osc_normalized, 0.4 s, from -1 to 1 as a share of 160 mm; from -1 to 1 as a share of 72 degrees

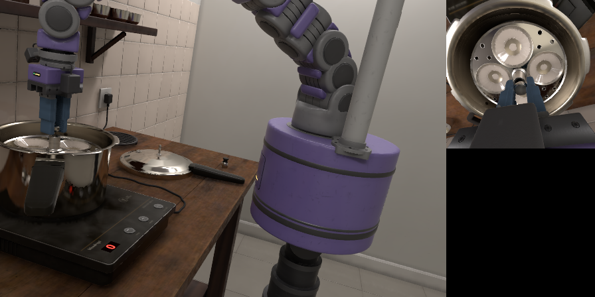R 587 329 228, 0 0 -100, 21 98 0, 22. Base. Camera 137 1018 450, 13 -96 -26, -97 -18 17

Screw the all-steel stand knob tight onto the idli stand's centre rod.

[0.001, 0.000, -0.005, 0.004, -0.003, -0.317, 1.00, 0.000, 0.000, 0.000]
